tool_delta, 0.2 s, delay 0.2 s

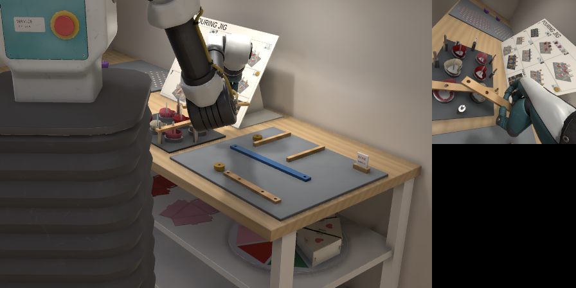R 18 556 1619, -4 100 -1, -19 0 98, 5, tips 18 33 106, 19 60 108, 7 45 63, -10 42 56, -22 41 51. Base. Camera 1447, 1 38 92, 100 -1 0

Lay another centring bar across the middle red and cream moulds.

R576547500501498466495t500505497i500491495m500500500r500500500l501499501 B500500500
